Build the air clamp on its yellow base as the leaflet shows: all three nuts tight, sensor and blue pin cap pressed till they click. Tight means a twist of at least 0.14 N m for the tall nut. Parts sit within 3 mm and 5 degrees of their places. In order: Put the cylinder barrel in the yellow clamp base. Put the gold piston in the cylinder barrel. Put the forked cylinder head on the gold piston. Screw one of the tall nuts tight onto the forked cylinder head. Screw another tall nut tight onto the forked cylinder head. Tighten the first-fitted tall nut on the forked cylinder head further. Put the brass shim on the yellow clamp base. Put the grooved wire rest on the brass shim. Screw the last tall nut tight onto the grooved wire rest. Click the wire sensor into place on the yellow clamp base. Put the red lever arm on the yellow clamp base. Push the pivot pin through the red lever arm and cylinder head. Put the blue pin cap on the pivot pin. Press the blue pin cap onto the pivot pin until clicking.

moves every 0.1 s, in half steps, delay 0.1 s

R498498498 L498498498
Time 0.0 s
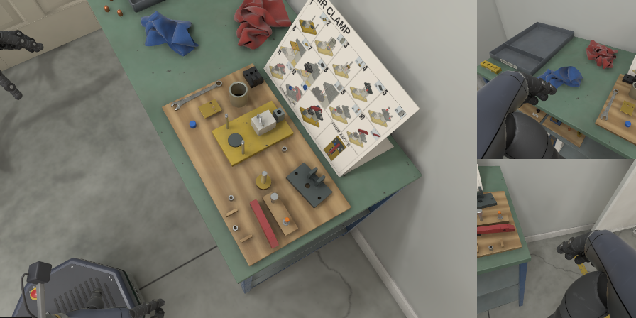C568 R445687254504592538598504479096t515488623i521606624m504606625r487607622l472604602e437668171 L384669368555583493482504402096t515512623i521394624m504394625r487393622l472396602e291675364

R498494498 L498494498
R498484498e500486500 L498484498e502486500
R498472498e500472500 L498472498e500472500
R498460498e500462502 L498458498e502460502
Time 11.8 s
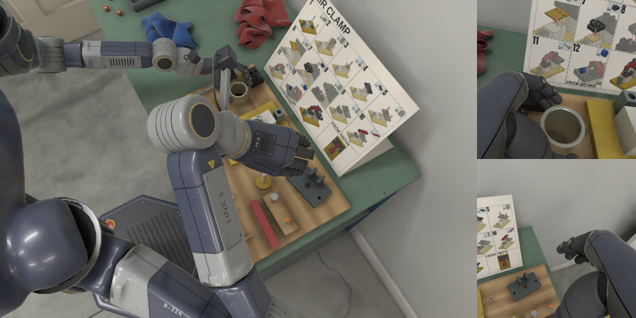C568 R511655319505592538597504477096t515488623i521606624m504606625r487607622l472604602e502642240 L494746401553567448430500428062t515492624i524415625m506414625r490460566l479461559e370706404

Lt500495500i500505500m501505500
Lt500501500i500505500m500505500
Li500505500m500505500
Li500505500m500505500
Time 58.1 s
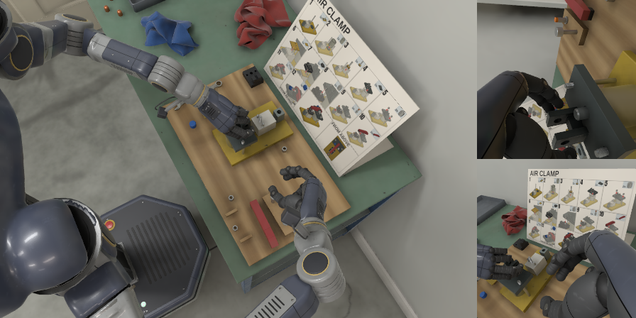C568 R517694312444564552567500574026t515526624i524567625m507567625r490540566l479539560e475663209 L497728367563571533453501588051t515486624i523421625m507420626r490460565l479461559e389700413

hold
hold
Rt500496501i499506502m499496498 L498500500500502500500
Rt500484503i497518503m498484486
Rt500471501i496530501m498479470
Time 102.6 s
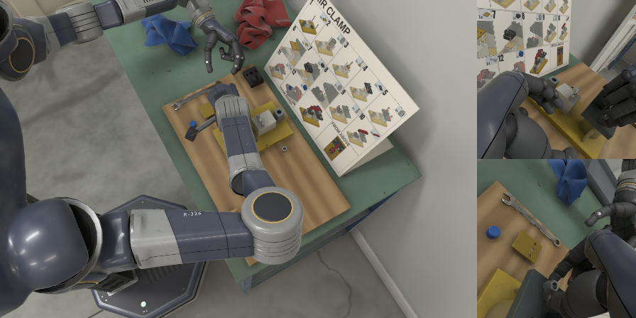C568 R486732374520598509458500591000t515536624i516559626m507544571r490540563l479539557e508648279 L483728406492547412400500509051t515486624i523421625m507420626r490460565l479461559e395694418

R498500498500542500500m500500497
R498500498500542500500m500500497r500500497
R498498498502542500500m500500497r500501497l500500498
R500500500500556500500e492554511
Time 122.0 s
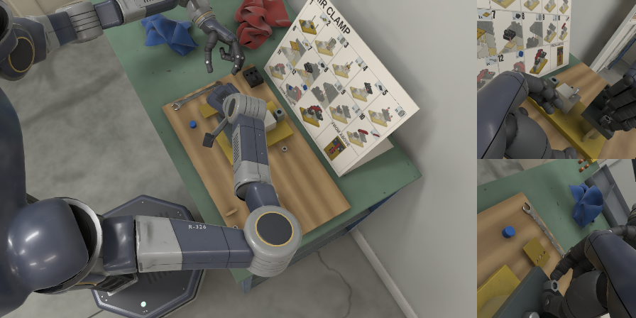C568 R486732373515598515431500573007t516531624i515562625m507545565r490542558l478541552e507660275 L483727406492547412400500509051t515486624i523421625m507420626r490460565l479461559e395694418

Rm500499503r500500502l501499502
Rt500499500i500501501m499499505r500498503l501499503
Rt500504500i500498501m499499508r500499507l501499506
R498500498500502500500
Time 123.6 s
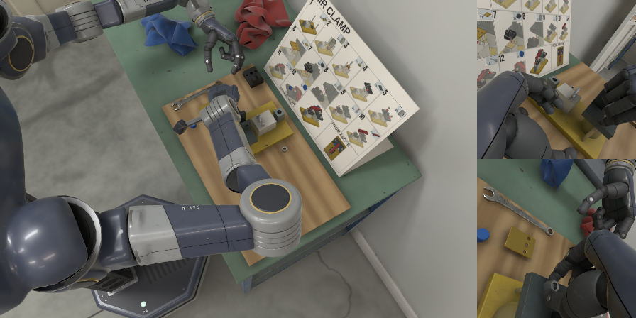C568 R486732374520598504478500598000t515536624i516558625m506544569r490540561l479539555e508647281 L483727407492546412400500509051t515486624i523421625m507420626r490460565l479461559e395693418

R500500500500558500500e492552513
R500498500500582500500m500500497r500501497l500501498
R502498502500596498500e474558563
R502498502500600498500m500500497l500501498
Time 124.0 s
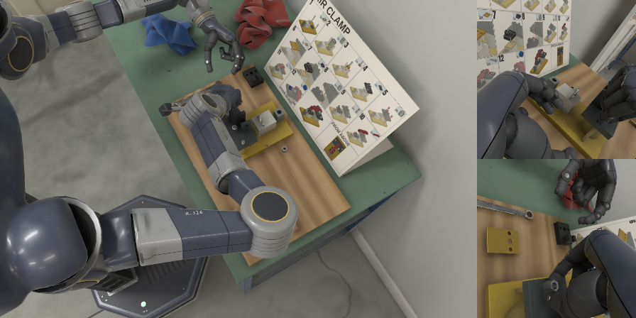C568 R486732374520598495524500597000t515536624i516558625m506544566r490540559l479540553e506660284 L483727406492547412400500509051t515486624i523421625m507420626r490460565l479461559e395693418

R502498500500600500500e459536585
R504498501498598500500m500501498r500501499l500501499
R504498501498598498500e449524582
R504498499500598498500
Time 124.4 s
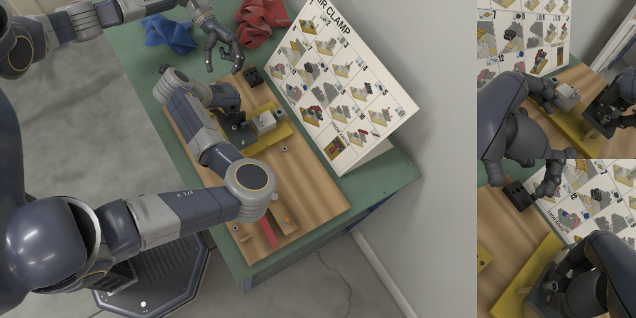C568 R486732374511598482584500554001t515535624i516557625m506544564r490541557l478541551e497669301 L483727406492547412400500509051t515486624i523421625m507420626r490460565l479461559e395693418

R501498496500568500500i502487495r500502499
R501498496498528500500
hold
R499498496
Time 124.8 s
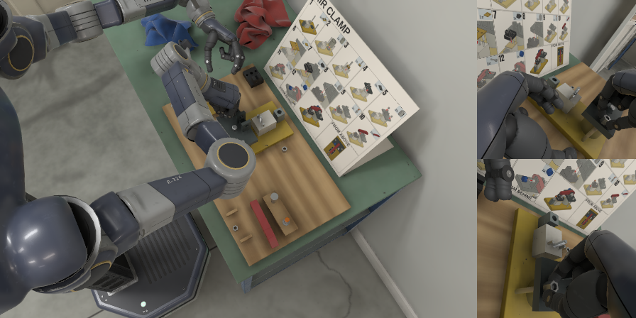C568 R486732374502598479600500507002t515535624i516557625m506545563r490543556l478541551e490673311 L483727407492546412400500509051t515486624i523421625m507420626r490460565l479461559e395693418

Rt502514495i502488495
Rt501506498i501494498
R499498496500496500500t500499500i500501500
R499498496500468500500t500498500i500501500e518488482
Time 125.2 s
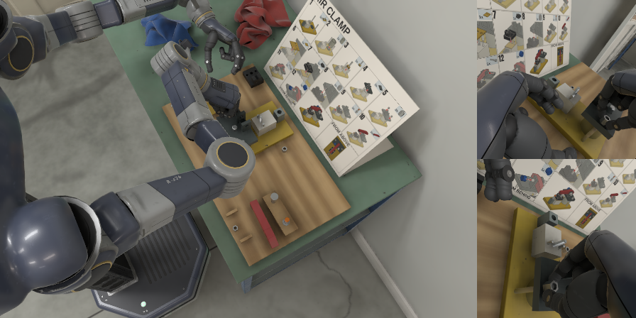C568 R486732374502598478600500507002t515535624i516558625m506545563r490543556l478541551e489673312 L483727406492546412400500509051t515486624i523421625m507420626r490460565l479461559e395693418

R499498496500428500500t500497500i500503500
R497498496502408500500t500497500e551476432
R495498493502404502500
R495500493500402502500e547468415
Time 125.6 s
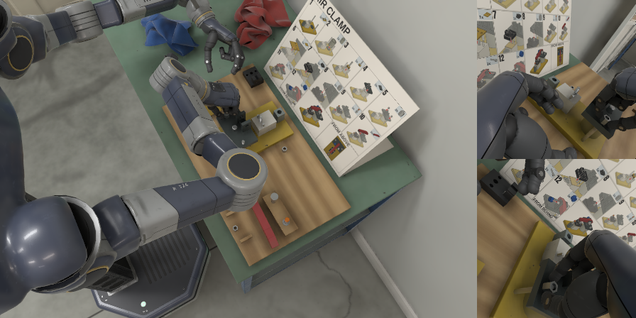C568 R486732374511598482586499550007t515531624i516561625m506545563r490543556l478541551e497669303 L483727406492546412400500509051t515486624i523421625m507420626r490460565l479461559e395693418

R497498496500402500500
R497498494500402500500e534452422
R497500494502402502500i499501500m500499503r500498502l500499501
R499498494502420502500m500499504r500498504l500500502
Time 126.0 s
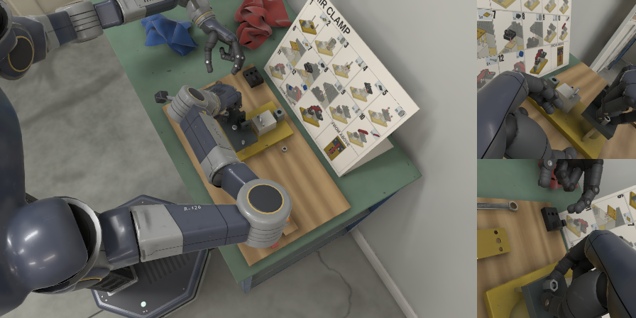C568 R486732374521597493529501596008t515531624i516561625m506545563r490543556l478541551e505661285 L483727406492546412400500509051t515486624i523421625m507420626r490460565l479461559e395693418

R501498496502444502500i499501500m500499503r500498502e510442483
R498498498502456502500m500500502r500500502l500500502
R499498496500460502500
R501498496500462500500m500500502r500500502l501499502
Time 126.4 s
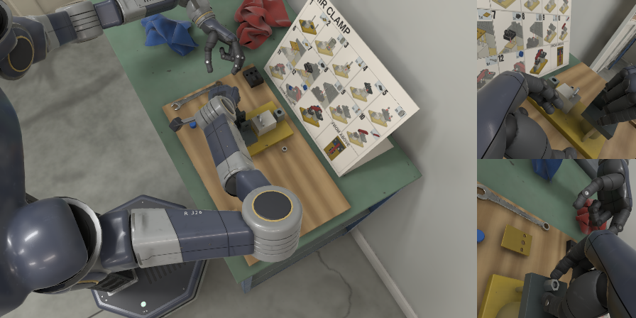C568 R486732373521598504480500598008t515531624i515564625m506544566r490541559l478541553e508649280 L483727406492547412400500509051t515486624i523421625m507420626r490460565l479461559e395693418

R502498498502464500500i500499500m500500502l501499502
R500498498502466500500m500500502r500500502e505530480
R499498496500464500500m500500502r500500502l500500502e505574464
R497500496500464500500m500500502r500499504l500500502e498590466
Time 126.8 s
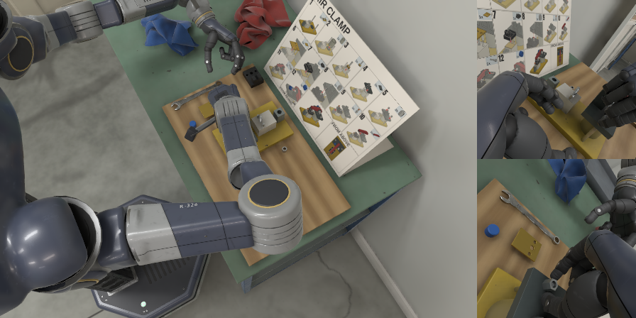C568 R487732374519598510454500589008t515531624i515563626m506544568r490541561l479540555e508644281 L483727406492546412400500509051t515486624i523421625m507420626r490460565l479461559e395694418

R499498496500464500500i500501500m500500502e493582477
R499500496500468500500m500500502l500500502
R498498498500482500500m500500502r499500502
R498498498500494500500m500500502
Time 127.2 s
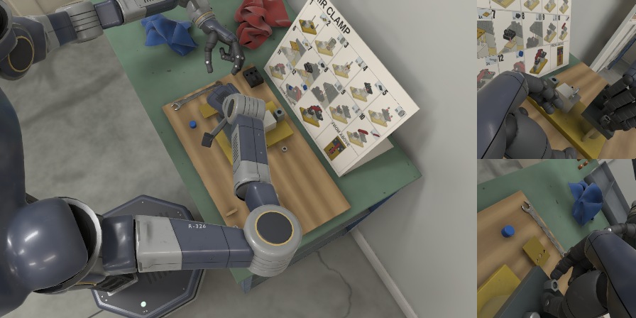C568 R486732373516598514432500574008t515530624i515564626m507543570r491540565l478540557e507660275 L483727406492547412400500509051t515486624i523421625m507420626r490460565l479461559e395693418

R498500498i500499500m500500502l500500501
Rm500500502
Rt500504500i501494500m500500502l501499501
R498498498500502500500
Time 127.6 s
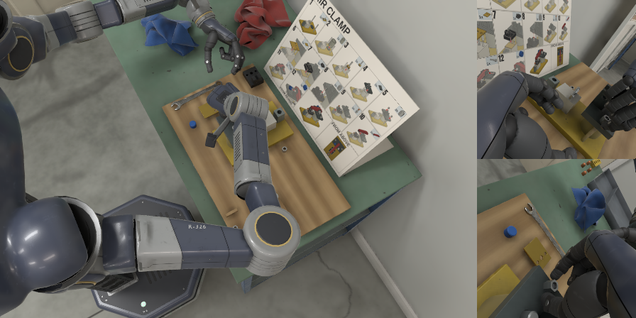C568 R486732373515598515431500572008t515530624i515564626m507543573r490540566l478540559e507661275 L483727406492547412400500509051t515486624i523421625m507420626r490460565l479461559e395693418

R498498498500504500500i501494500
Rt500503500i500499499
R498500498500506500500t500503500
R500500498500524498500t500499500i500496499e506470503
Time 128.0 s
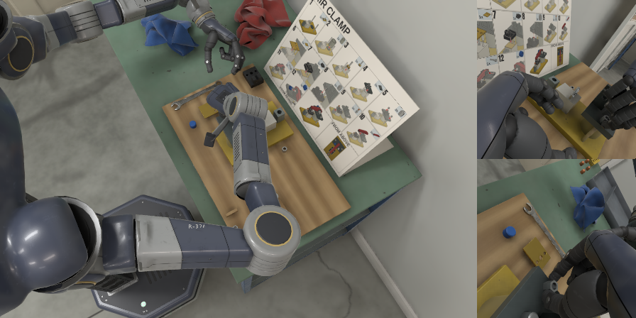C568 R486732374515598514432500573003t515534624i516560626m507543574r490540566l479539559e507660275 L483727406492546412400500509051t515486624i523421625m507420626r490460565l479461559e395693418

R500500498500538498500t500505498i501490498m500500499r500500499l500500499
R498498498500544500500t501511496i502484495m500500497r500500497l500500497
R498500498500544500500t501514495i503481493l501500497e500468514
R496500497500546500500m500500497r500500497e498514500 Le506496499
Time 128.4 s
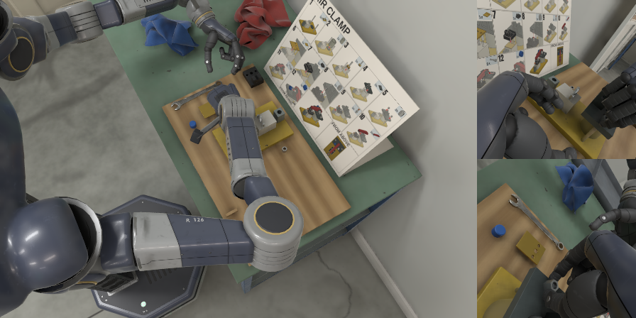C568 R486732374519598510452500588001t515536624i516559626m507543573r490540565l479539558e508651277 L483727406492547412400500509051t515486624i523421625m507420626r490460565l479461559e395694419

R498500498500552500500i503483494m500500497r500500497l501501498
R498498498502556500500i503484494m500500497l501500498e491572491
R500498498500560498500t503513496m500500497r500500497l500500498e482588498
R500500500500576498500m500500497r500500497l500500498
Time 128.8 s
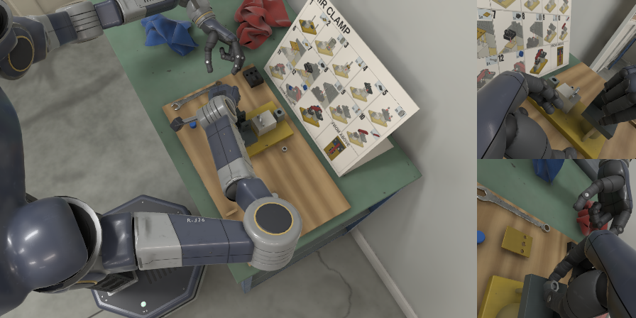C568 R486732374521598503488500599000t514536624i516558626m507544569r490540562l479540555e507659277 L483727406492546412400500509051t515486624i523421625m507420626r490460565l479461559e395693418

R500500502500596498500e468568558
R502498500500606500500t503514495m500500497r500501497l500501498
R504500501498606500500e456540593
R500500498498572498500
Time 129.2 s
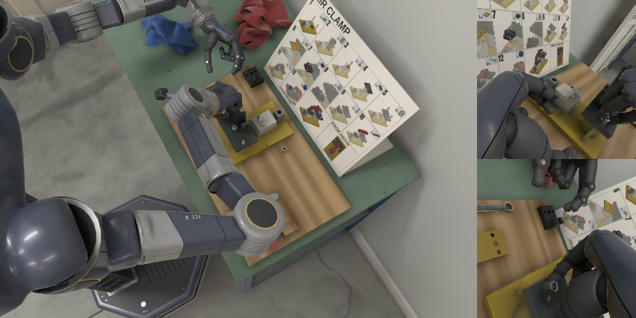C568 R486732374517598490552500585001t515535624i517558626m507544566r490540559l479540553e501675287 L483727406492547412400500509051t515486624i523421625m507420626r490460565l479461559e395693418

R499500496498530498500i502486495m500501498r500501499l500501499
hold
hold
Rr500501499
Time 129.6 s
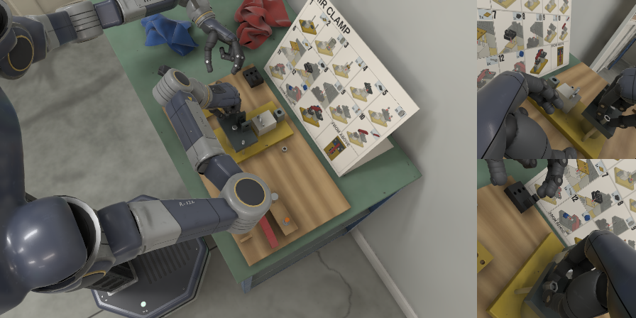C568 R486732374514598484577500564001t515535624i517557626m507544564r490541557l478541552e496678295 L483727406492546412400500509051t515486624i523421625m507420626r490460565l479461559e395693418

hold
Rt502509497i501491497
Rt500502500i500498500r500499500
Rt500499500i500501500
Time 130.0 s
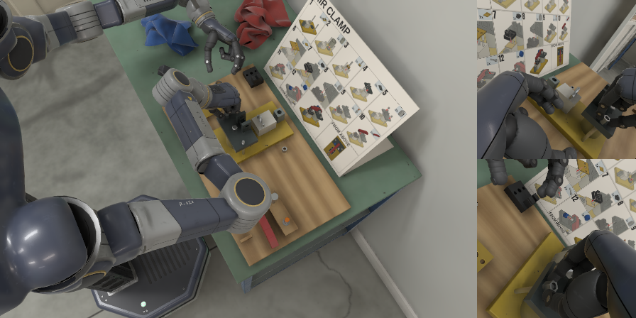C568 R486732374514598484577500564002t515535624i517558626m507545563r490541556l478541551e496677296 L483727406492546412400500509051t515486624i523421625m507420626r490460565l479461559e395693418

Rt500497500i500502500
Rt500496500i500503500
Rt500496500i500504500
Rt500499500
Ri499504500
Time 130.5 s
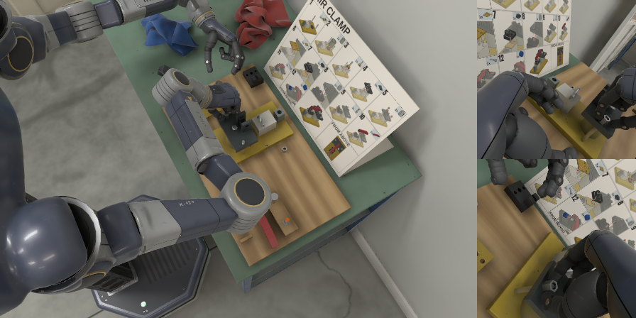C568 R486732374514598484577500564007t515531624i517560626m507545563r490541557l478541551e496677296 L483727406492546412400500509051t515486624i523421625m507420626r490460565l479461559e395693418

Ri499504500
hold
Ri500503500
hold
hold
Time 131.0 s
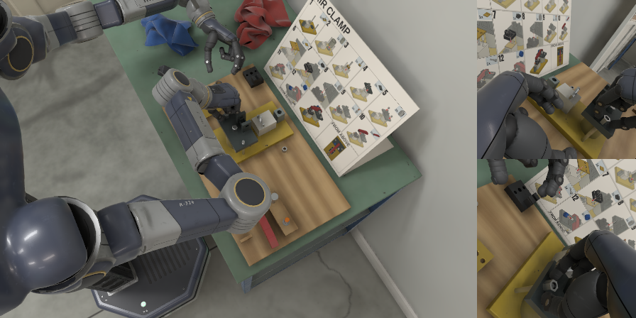C568 R486732374514598483577500564008t515531624i516564625m507545563r490541557l478541551e496678296 L483727406492546412400500509051t515486624i523421625m507420626r490460565l479461559e395693418

hold
Re496510497
R500498500i500501501e483538490
Ri500500501e468562484
Rt500499500m500499503r500500502l500499501e460568485
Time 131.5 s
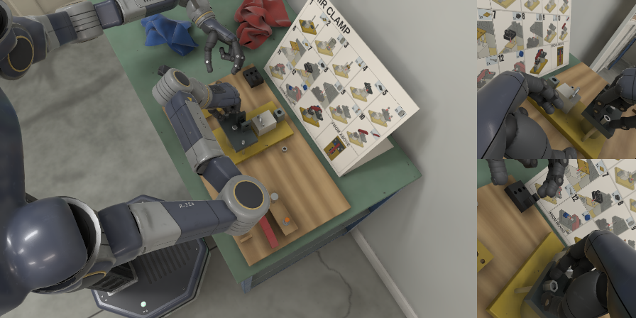C568 R486732374514598484577500564009t515531624i516565625m507545563r490541557l478541551e495681295 L483727406492546412400500509051t515486624i523421625m507420626r490460565l479461559e395693418

R499500496e455564486
Re451560488
Ri499500499r500500502l501500502e447556491
Re446552495
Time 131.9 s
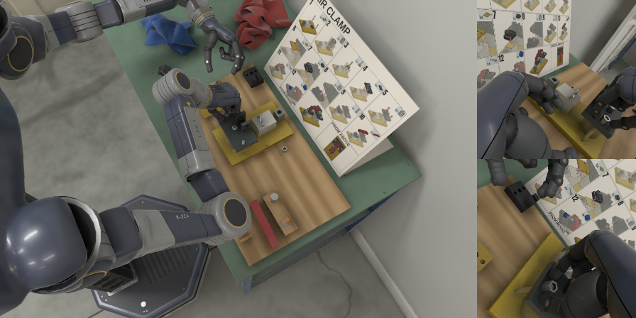C568 R486732374513598484577500564009t515530624i516565626m507544566r490540558l478540552e485695292 L483727406492547412400500509051t515486624i523421625m507420626r490460565l479461559e395693418

Re446546497
R498498498m500500501e446540499
Rm500500502r500500501l500499501e445534501
Rm500501503r500500502l500500502e445530503
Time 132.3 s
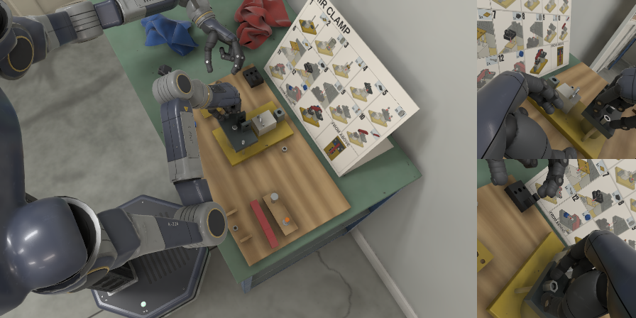C568 R486732374513598483577500564009t515530624i515565625m507544566r490540560l479541554e472706292 L483727406492546412400500509051t515486624i523421625m507420626r490460565l479461559e395693418

Ri500499500m499501504r500500504l500500502e447524503
Rt500499500m499501504l500500502e449520503
Rm500500502r500500503l500500502e451518506
Rm500500502e455516506
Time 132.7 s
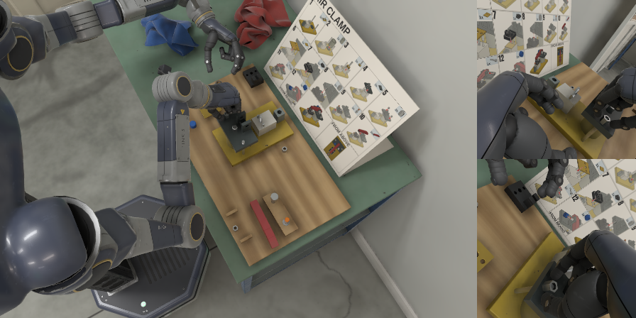C568 R486732374513598483577500564010t515530624i516565625m506544570r490540563l478540556e460711293 L483727406492547412400500509051t515486624i523421625m507420626r490460565l479461559e395693418

Rm500500502r500500502l500500502e457512506
Re457508508
Rm500500502e459506509
Rl501499501
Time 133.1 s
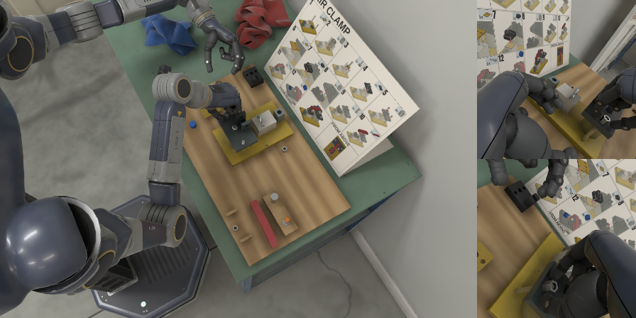C568 R486732374514598483577500564010t515529624i516564625m506544573r490540566l478540558e450714294 L483727406492546412400500509051t515486624i523421625m507420626r490460565l479461559e395693418

R501500496m500499501
hold
hold
Ri499500500
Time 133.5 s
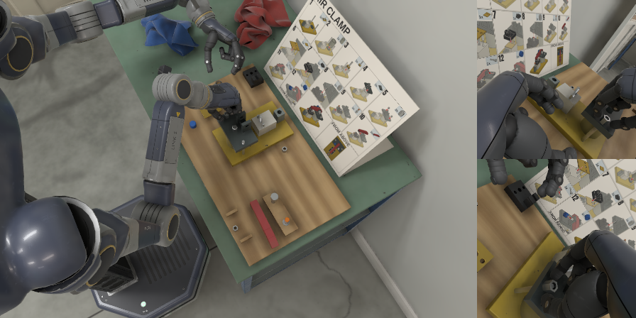C568 R486732374514598483577500564010t515529624i516564625m506543574r490540566l479539559e448715295 L483727406492546412400500509051t515486624i523421625m507420626r490460565l479461559e395693418

hold
Lt500503501i499496501m499505498
R498498498 Lt500511501i497487501m498521487
Lt500519501i494479500m498534468
Lt501522498i494479497m500530460
Li495487497m501516466
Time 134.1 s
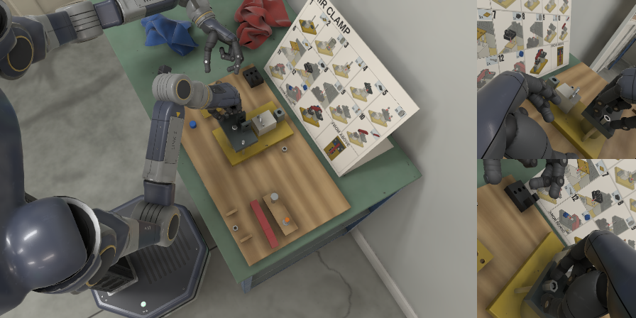C568 R486732374514598483577500564010t515529624i515564625m506543574r490540566l479539559e448715295 L483727406492546412400500509057t514496626i520408627m505441612r490460565l479461559e395693418

Lt501508498m501504479
Lt500503499
Lm500499495
hold
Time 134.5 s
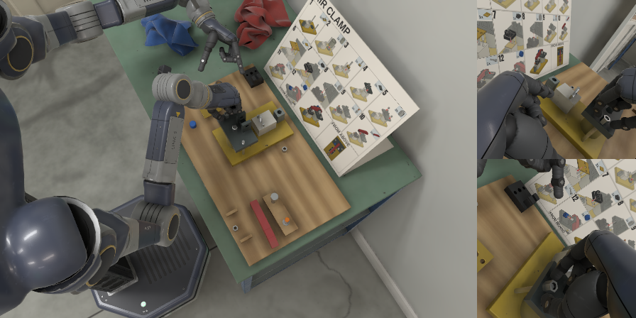C568 R486732374514598483577500564010t515529624i515564625m506543574r490540566l479539559e448715295 L483727406492546412400500509070t515512623i516396624m506457576r490460565l479461559e395693418

Lm500500499
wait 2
R498484498 L508490487t500496501i500502500
R499468496 L520480472504498501500t500485501i500510501
R499458492502500500500 L534472458512494504500t500484501i500512501
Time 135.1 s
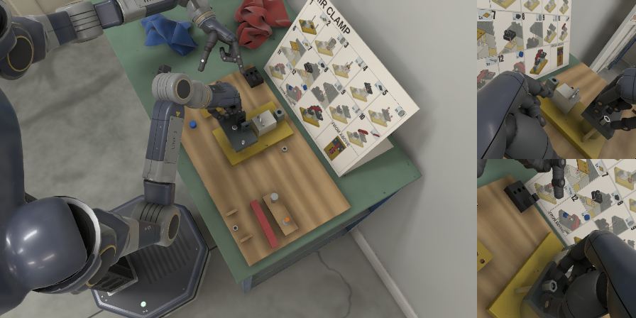C568 R486731374514598483577500564010t515529624i515564625m506543574r490540566l479539559e448714295 L484727406492546412400500509070t515511623i516397625m506456574r490460565l479461559e395693418

R500454486508504501500 L543466447519490507500t500487501i500510500
R499454474523512507500 L546468439529486510500t500488500i500509499e496486514
R499460462537520513500 L547474436537482511500t499487500i499511500e501474522
R500472452545524514500 L549480436539480511500t500488500i500511500e517462524
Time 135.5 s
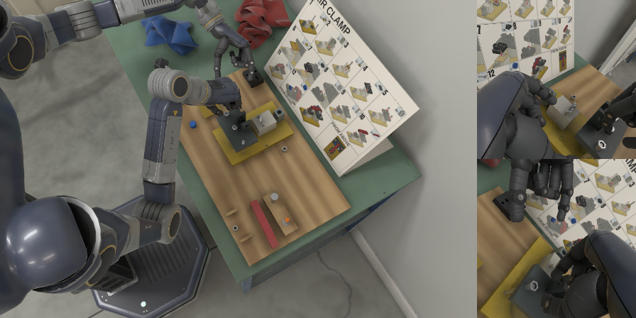C568 R486722372511599492580496560010t515529624i515564625m506543574r490540566l479539559e448715295 L493721395495559419400494502046t515494625i516411626m506457574r490460565l479461559e394692419

R499484445548526516500 L549484436539478511500t500489500i500512500
R498492441550526517500 L549488436541478511500t500491500i500512500
R498498439549526514500 L546494437541478513500t500492500i500512500
R498502439549526514500 L548496438541478513500t500493500i500505500
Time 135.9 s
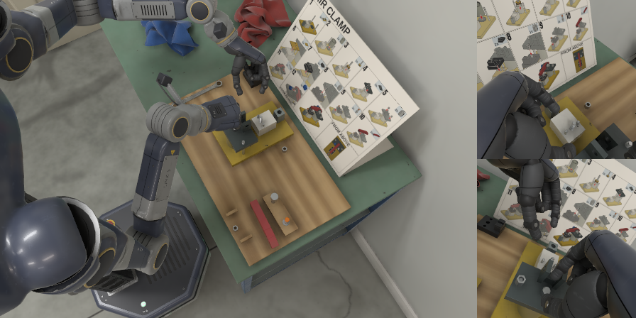C568 R485717362501596527591488540010t515529624i515564625m506543574r490540566l479539559e439720279 L504718382500580440402488484024t515480625i515425626m506457574r490460565l479461559e402682425

R496504439548526516500 L548498438541478511500t500497500i500505500
R496506439548526516500 L548502440543478512500t500498499i500504499e614444458
R494510439549526514500 L548508442543478512500t501489497i501514497m500500498r500500499l500500499e617450437
R494516439549526514500 L548512442543478512500t500495499i500505499m500499500r501500500l501500500e616458412
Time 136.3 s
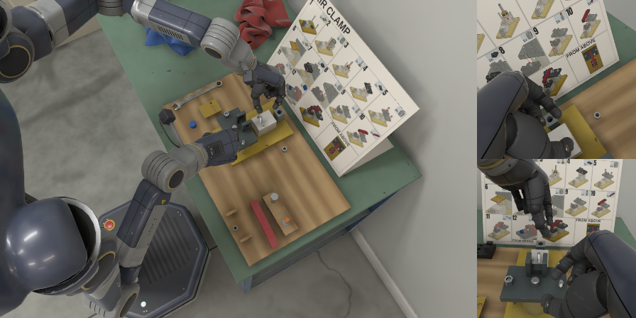C568 R485718350500580560598488516010t515529624i515564625m506543574r490540566l479539559e424718255 L515719370499595468407487465015t515474625i515433626m506457574r490460565l479461559e424669420

R494522441547526514500 L545520445543476512500t501489498i501509498m500500498r500500498l500499498e607468393
R493532443541522513500 L539536451543478512500t499505502i499493502m500500501r500500501l500500501e590484379
R493536449531516510500 L532550458539480511500m500500501l500500501e571500372
R493532459520510505500 L522564471529484508500e547518385
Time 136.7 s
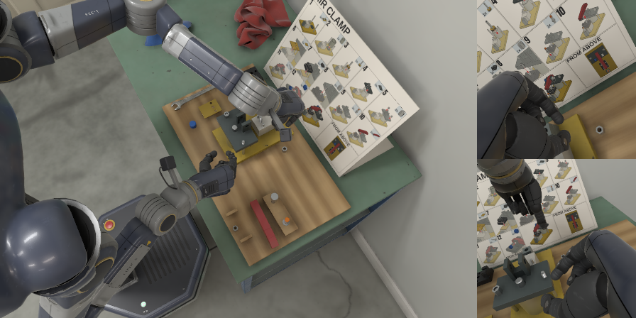C568 R484722337506555583600497495010t515529624i515564625m506543574r490540566l479539559e405706236 L525724359493600500416494447002t516465623i516441624m506456573r490460564l478461558e447662397

R496526471510504501500 L513574481519490507500t500503500e524528408
R496514487 L503564492512494504500
R496504499 L498544500
L498522502
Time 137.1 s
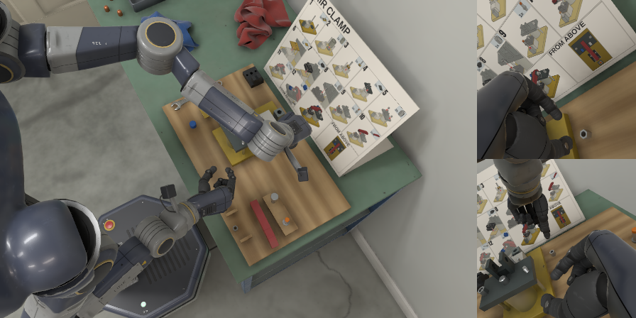C568 R483727331509547588599500490010t515529624i515564625m506543574r490540566l479539559e399700232 L529738354487598516421499439012t515472624i515434626m506456574r490460566l478461560e454666377

hold
L496500501
hold
hold
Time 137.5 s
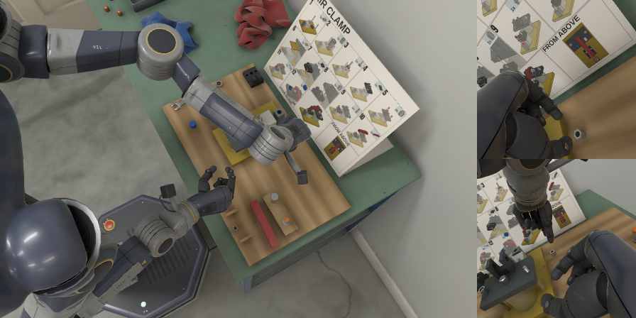C568 R483727331509547588599500490010t515529624i515564625m506543574r490540566l479539559e399700232 L529741354487598516421500438012t515472624i515434626m506456574r490460566l478461560e453668376

hold
R497498504
L497500504
hold
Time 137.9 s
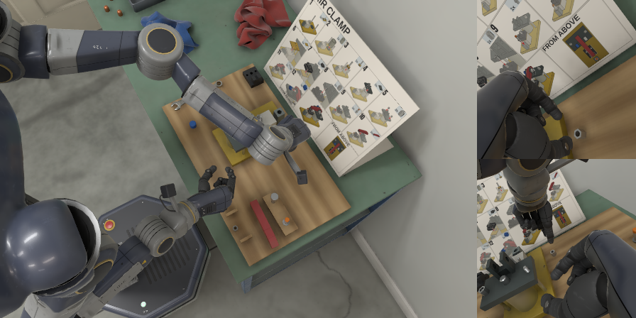C568 R483727331509547588599500490010t515529624i515564625m506543574r490540566l479539559e399700232 L529742354487598516421500439012t515473624i515434626m506456574r490460566l478461560e453668376

R496500501 L496498501
hold
hold
L496518503500502500500
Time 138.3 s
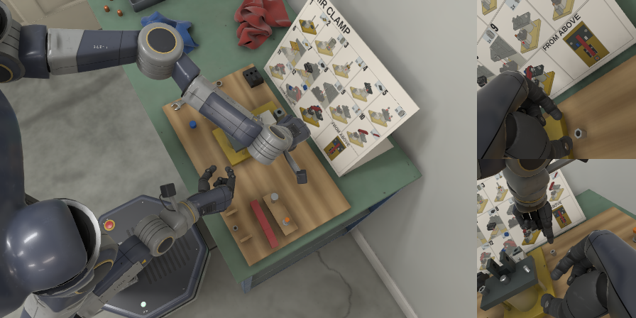C568 R483727331509547588599500490010t515529624i515564625m506543574r490540566l479539559e398700233 L529742355487598516421500438012t515473624i515434626m506456574r490460566l478461560e453668376

L493538507
L491546507502502500500
L491544507502504500500
L493536505
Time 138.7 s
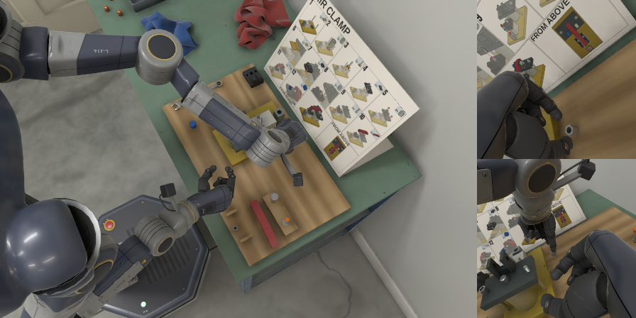C568 R483727331509547588599500490010t515529624i515564625m506543574r490540566l479539559e398700232 L528750356487598517420500440013t515473624i515434626m506456574r490460566l478461560e452672375

L493526505
L496512503
hold
hold
